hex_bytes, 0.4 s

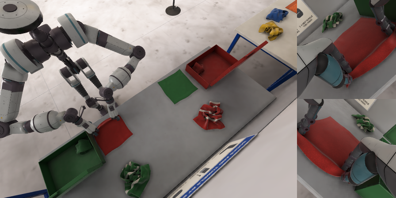R -520 1146 263, 2 100 -2, 76 -3 -65, 6, tips 21 43 154, 29 68 156, 6 70 155. L -362 1145 379, 1 100 -2, -38 3 92, 6, tips 21 -40 154, 30 -65 155, 6 -68 155. Base. Camera 1988, -6 90 42, 100 7 0

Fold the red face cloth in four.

80381C7F8800800800FFF8017F37FB80181D8007FF7C88057FC7E2807800800800FFF80B7DB7F18018207F0800839804800800800
